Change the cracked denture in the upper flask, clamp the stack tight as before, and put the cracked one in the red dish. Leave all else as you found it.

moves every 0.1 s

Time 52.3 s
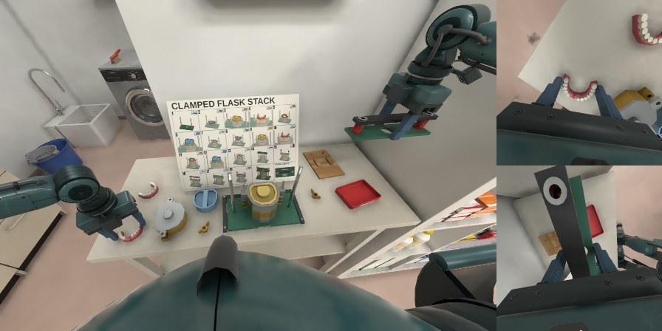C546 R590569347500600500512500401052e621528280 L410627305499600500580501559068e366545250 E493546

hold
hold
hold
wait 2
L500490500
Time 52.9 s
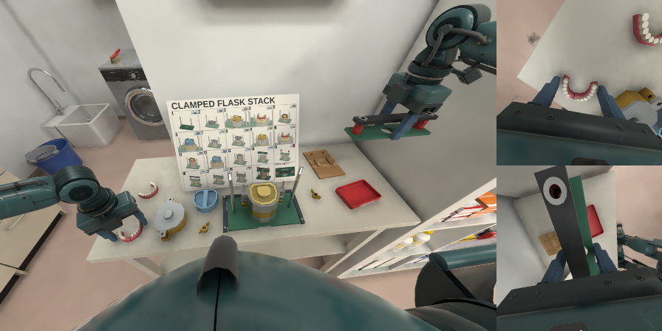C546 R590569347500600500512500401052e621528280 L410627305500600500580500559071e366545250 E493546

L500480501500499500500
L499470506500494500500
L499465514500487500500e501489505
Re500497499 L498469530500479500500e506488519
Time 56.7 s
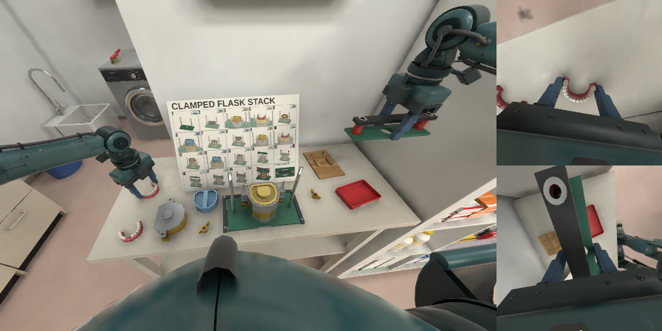C546 R590569347500600500512500401052e621527280 L408627341500600500539500592060e380547276 E493546

L500479499
L503463499501503500500
L508451497500506500500
L521447495500510500500e501478501
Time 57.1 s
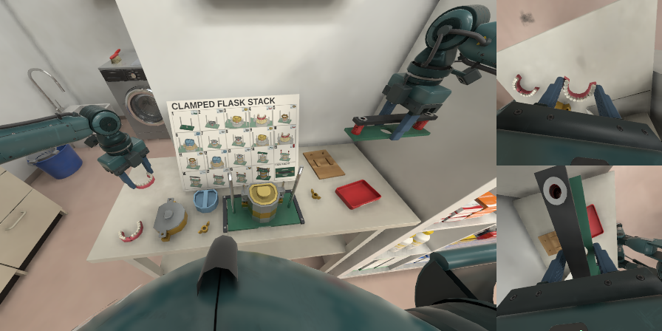C546 R590569347500600500512500401052e621527280 L409612341500600501542499591059e378542274 E493546

L535451493499514500500e505478505
L545457491499516500500e510481511
L549462489500516500500e514483515
L552466488500516500500e517484517
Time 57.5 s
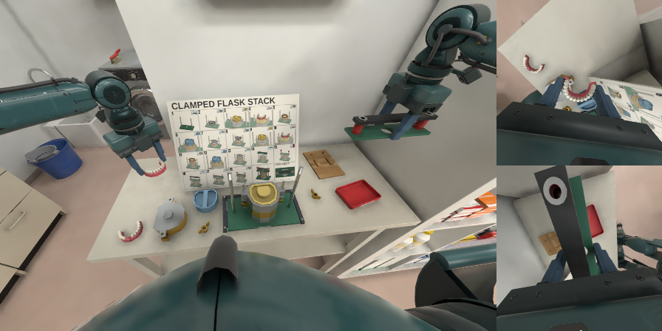C546 R590569347500600500512500401052e621527280 L427593338500600501561500579059e382533278 E493546

L555468489500516500500e522483520
L556471489499516500500
L556474489499516500500
L557477488500516500500
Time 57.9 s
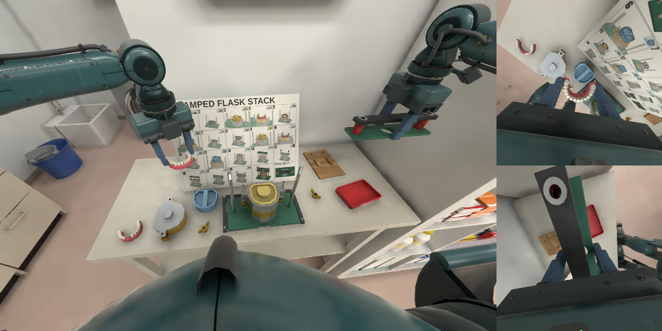C546 R590569347500600500512500401052e621527280 L452580334500600500578500562059e392526287 E493546

L559478488500516500500
L559480488500516500500e541485521
L560483488500516499500e545486519
L561487489500516499500e547490517
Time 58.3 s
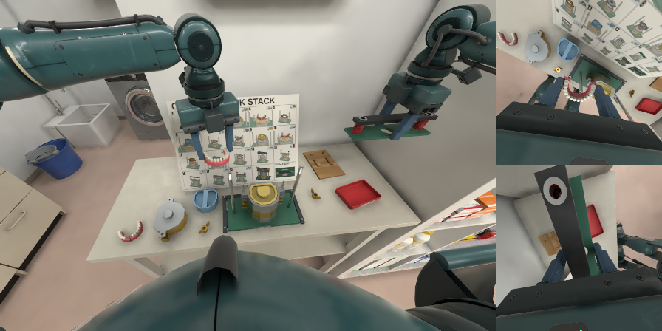C546 R590569347500600500512500401052e621527280 L481570328500600500592500538059e410520297 E493546

L560492489500515500500e550494515
L559501488500515500500e550498512
L553512489500514499500
L537530493500512499500
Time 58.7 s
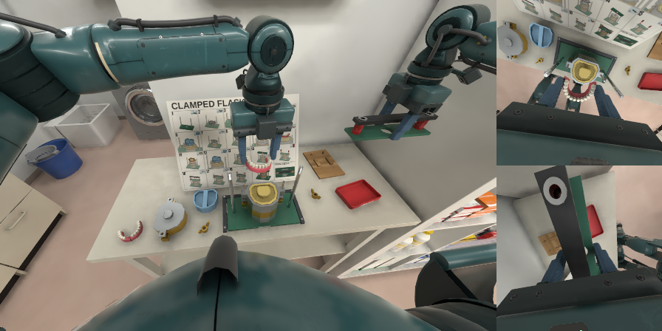C546 R590569347500600500512500401052e621527280 L506573324499600500598501518059e432520303 E493546

L519545496501508499500
L506551499501504499500
L501548499
L499536499e499515502
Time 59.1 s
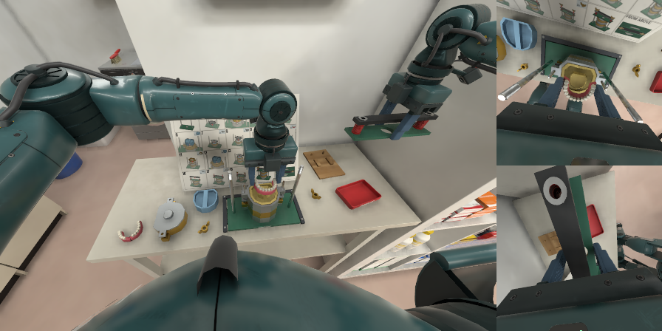C546 R590569347500600500512500401052e621527280 L509594323500600500599500512059e436531305 E493546

L499524499
L499516500
L499514500
L499508500
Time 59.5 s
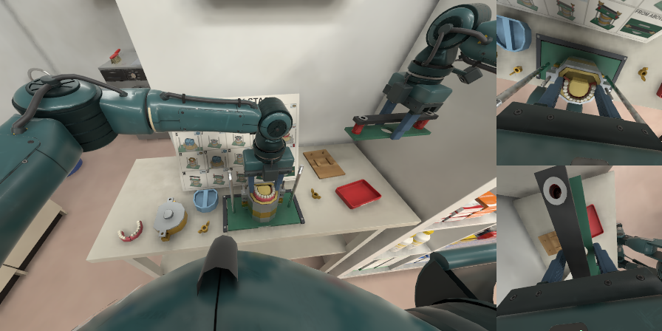C546 R590569347500600500512500401052e621527280 L509600324500600501599500512059e437534306 E493546

hold
hold
L499499500
L499495500
L500494499
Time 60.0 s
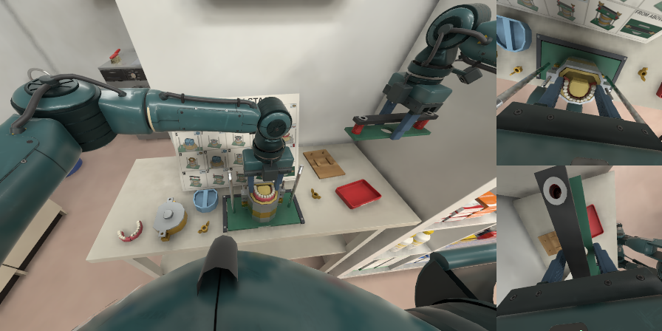C546 R590569347500600500512500401052e621527280 L509599324500600501599500512059e436534306 E493546

L500496499
hold
hold
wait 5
L498500500499498500500
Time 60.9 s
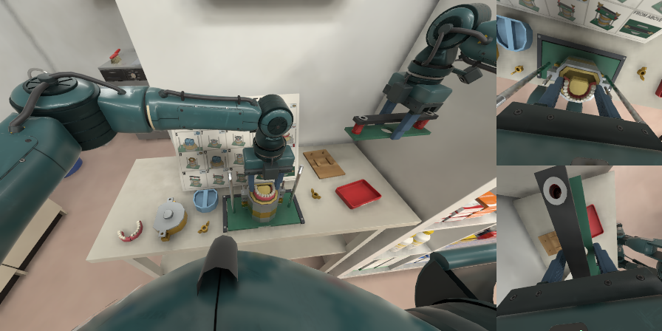C546 R590569347500600500512500401052e621527280 L509598324500600501599500512059e436533306 E493546

L498500500499497500500
hold
L499500499
L499502499
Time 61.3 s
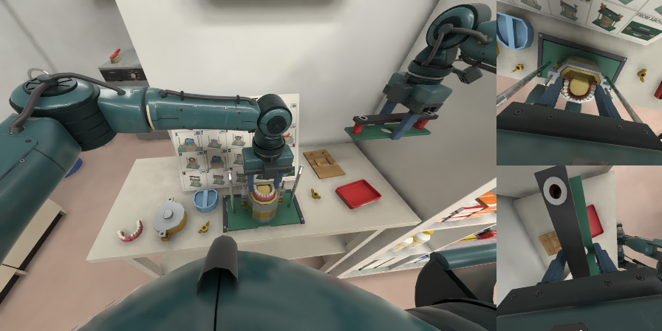C546 R590569347500600500512500401052e621527280 L508599324500600500599500515059e436533306 E493546

L499505500
L499507500
L500506499
L500506499
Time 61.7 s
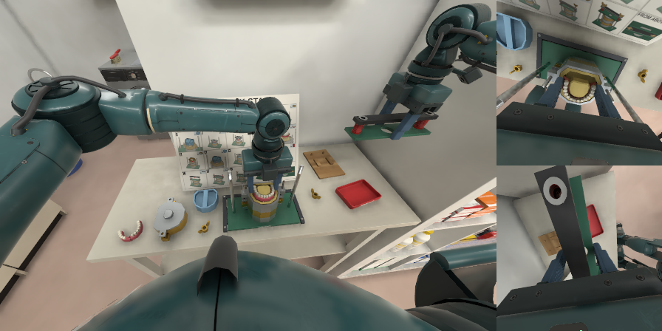C546 R590568347500600500512500401052e621527281 L508600324501600500599499515059e436534306 E493546

hold
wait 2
L499502499
L499501499500500500511
hold
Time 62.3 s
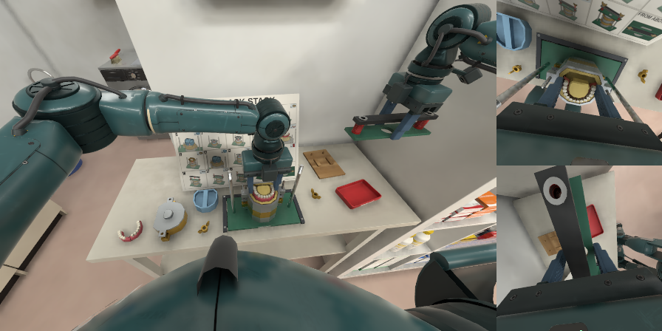C546 R590569347500600500512500401052e621527280 L508600324501600500599499515060e435535306 E493546

hold
L500499499
L500497499
L500488500
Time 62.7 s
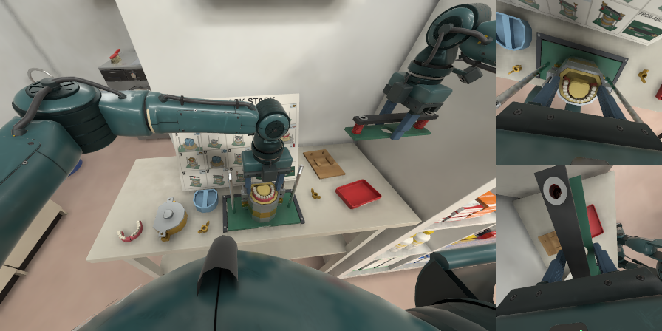C546 R590569347500600500512500401052e621527280 L508600324500600500599500515071e436535306 E493546

L499476500
L498459500
L495446500500500501500e497470495
L484446501e488470493
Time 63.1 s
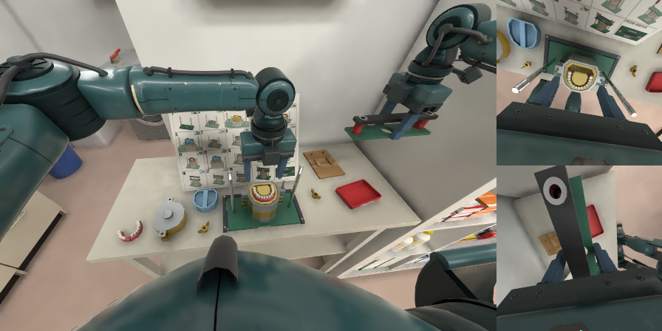C546 R590569347500600500512500401052e621527280 L507584324500600500599500515071e435526304 E493546

L471454503500501500460e475477492
L455475505500501500460e461490491
L445497507500501500461e451502489
L443518507e451512488
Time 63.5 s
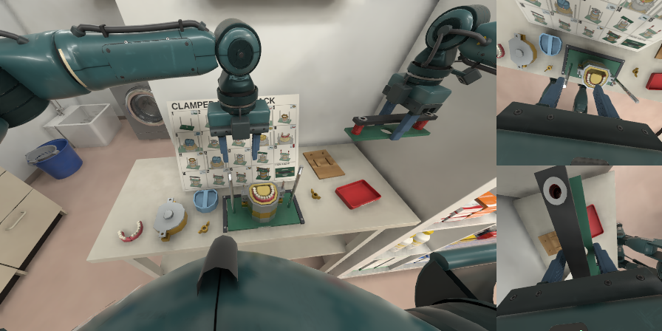C546 R590569347500600500512500401052e621527280 L493572326500600501599500514056e419522300 E493546

L447530507499501500500
L453539506
L458546505500501500500
L467552504
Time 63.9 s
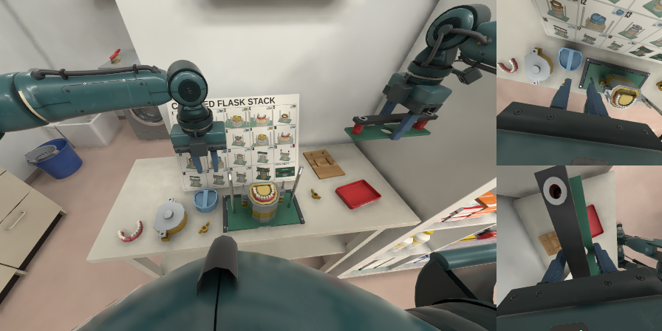C546 R590569347500600500512500401052e621527280 L469589329500600500599500512030e402531295 E493546

L477553503500501500500e486523494
L488543501e493518497
L495530500
L499516499
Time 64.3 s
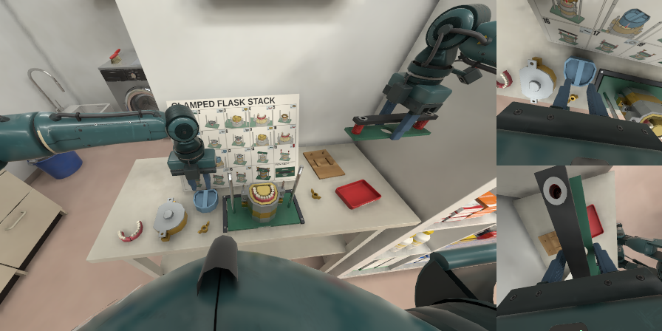C546 R590569347500600500512500401052e621527280 L463607330500600500599500511030e398540293 E493546

hold
L500500500
hold
L500501500
L499507499
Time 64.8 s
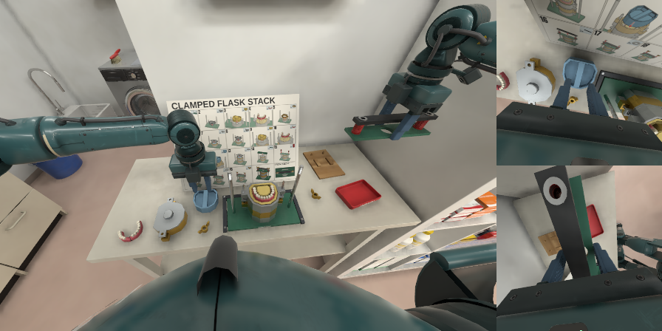C546 R590569347500600500512500401052e621527280 L463609330500600500599500511030e398541293 E493546

L499515499
L500523499
L500526500
L500522500
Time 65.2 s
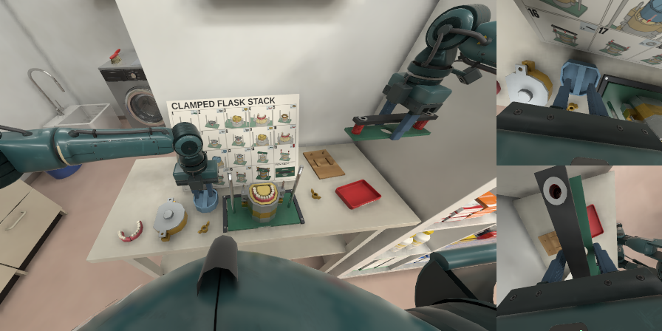C546 R590569347500600500512500401052e621527280 L462618330500600500599500511030e399545294 E493546

L500514499
L500507499
hold
hold
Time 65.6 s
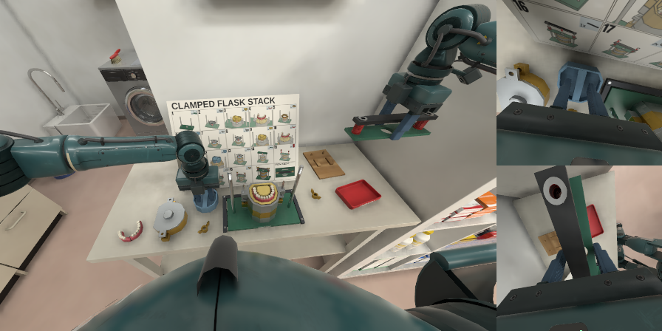C546 R590569347500600500512500401052e621527280 L462623330500600500599500511030e399548294 E493546

L499499499500500500476
hold
hold
L500500500
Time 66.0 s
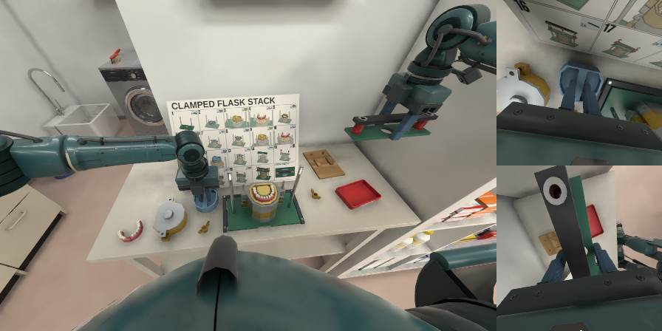C546 R590569347500600500512500401052e621527280 L462622329500600500599500511014e399548294 E493546

hold
hold
hold
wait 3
L500492500
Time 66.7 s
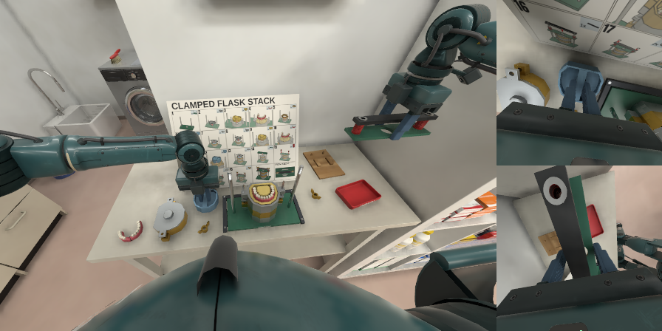C546 R590569347500600500512500401052e621527280 L462622330500600500599500511013e399548294 E493546

L500481500e497488499
L499466500e496479499
L499454498
L502445498
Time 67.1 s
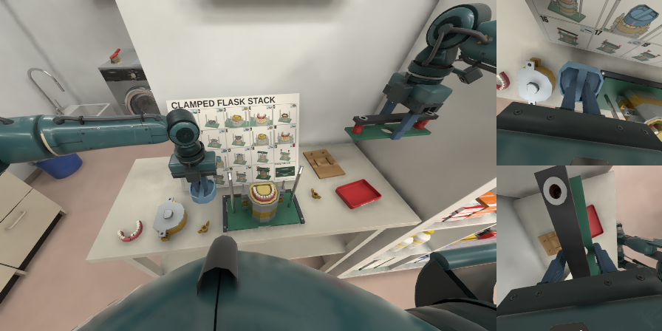C546 R590569347500600500512500401052e621527280 L463606330500600500599500511013e398540293 E493546

L504441499
L507441498
L511441497e509469501
L517443496
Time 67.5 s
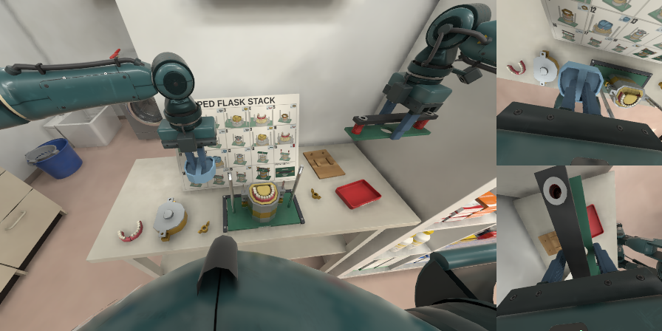C546 R590569347500600500512500401052e621527280 L467580329500600500599500511013e399529293 E493546

L524447495
L533454494
L542463492501499501500
L551478490e545482512
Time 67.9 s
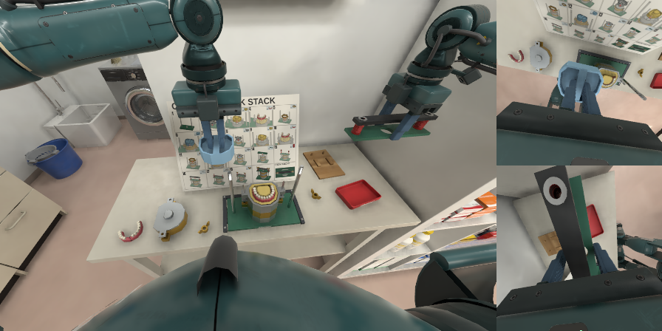C546 R590569347500600500512500401052e621527280 L480563327500600500599500512013e412518297 E493546

L554495490500500500500e546489511
L553513490
L547528491
L534542493
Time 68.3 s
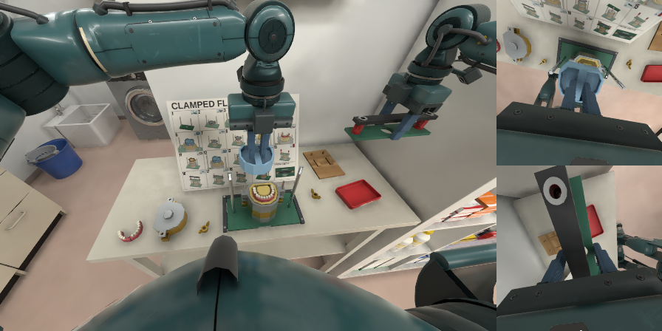C546 R590569347500600500512500401052e621527280 L505570322499600500599501512013e431517302 E493546

L522550495
L510549498
L502542499e501518504
L499530499
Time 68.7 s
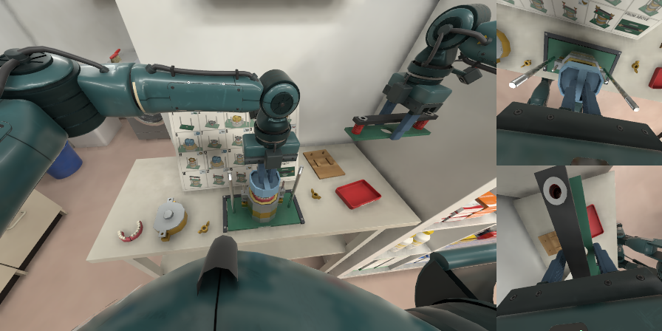C546 R590569347500600500512500401052e621527280 L509589322500600500599500512013e436527304 E493546

L499520499
L500515499
L500512499
L500507499
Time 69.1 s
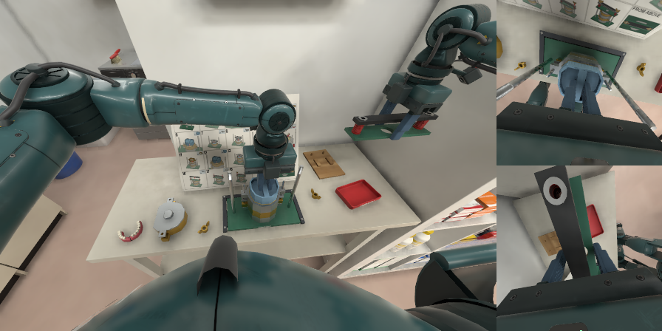C546 R590569347500600500512500401052e621527280 L509595321500600500599500512013e436530305 E493546

hold
L499501500
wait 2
L499500500
L499499500500500500517
hold
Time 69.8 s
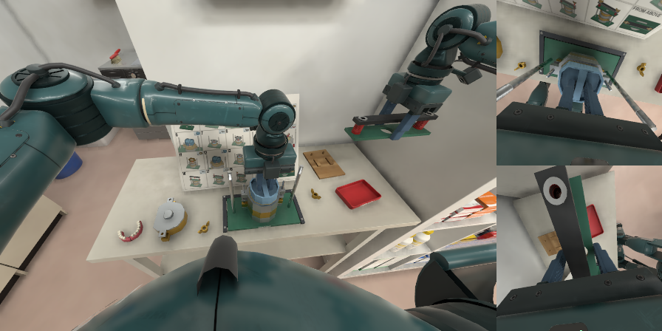C546 R590569347500600500512500401052e621527280 L509595322500600500599500512024e436531305 E493546

hold
hold
L500497499
L499488499
